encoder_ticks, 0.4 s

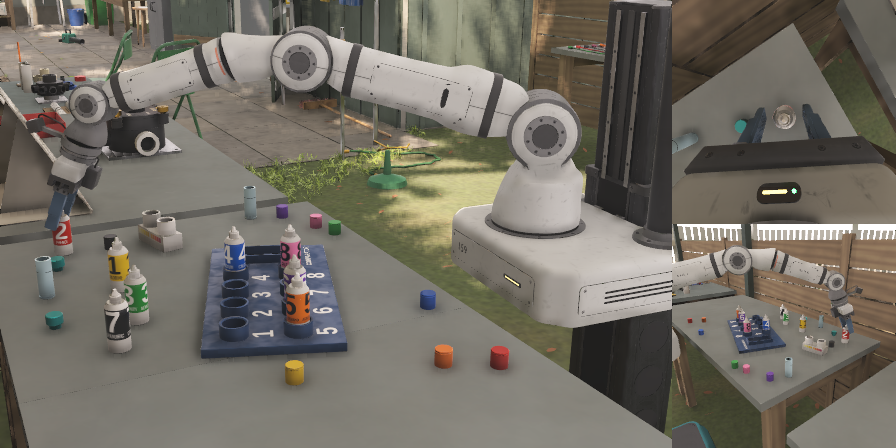R joints 28 69 39 3 49 -7, 804 -382 909, 36 -14 -92, -38 -93 0, 53. Torso joints 515. Base. Camera 857 1158 1383, -34 -89 -32, -93 36 -1
2364,2832,2493,2082,2611,1969,53,515,0,0,2048

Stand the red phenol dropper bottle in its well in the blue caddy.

2365,2846,2499,2083,2590,1967,28,515,0,0,2048
